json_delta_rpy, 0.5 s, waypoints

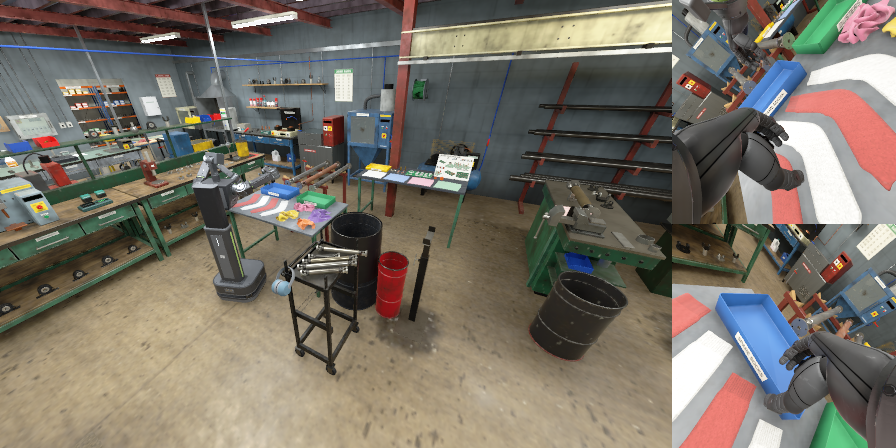R 566 -251 1033, 0 0 -100, 100 3 0, 44, tips 13 11 104, 18 68 105, 3 68 105, -10 68 102, -23 70 91. L 381 -78 999, 0 1 -100, -84 55 0, 44, tips 13 -11 104, 18 -67 105, 3 -68 106, -10 -68 102, -23 -70 91. Base. Camera -1776 -1368 1990, 85 15 -51, 16 -99 -2

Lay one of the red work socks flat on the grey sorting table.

{"right": {"position": {"x": 19.4, "y": -7.3, "z": -162.1}, "rotation": {"roll": 0.1, "pitch": -0.2, "yaw": 0.0}, "thumb": {"thumb_x": -0.4, "thumb_y": -0.1, "thumb_z": -0.3}, "middle": {"middle_x": 0.0, "middle_y": -0.1, "middle_z": 0.0}, "ring": {"ring_x": 0.0, "ring_y": -0.1, "ring_z": 0.0}}, "left": {"position": {"x": -62.7, "y": -76.1, "z": -133.5}, "rotation": {"roll": -0.2, "pitch": 0.0, "yaw": -13.0}, "grip": 0.55, "thumb": {"thumb_x": -0.1, "thumb_y": 0.5, "thumb_z": -0.2}, "ring": {"ring_x": 0.0, "ring_y": 0.1, "ring_z": 0.0}}, "base": {"forward": -0.1, "left": 0.2, "turn_left": 0.0}}
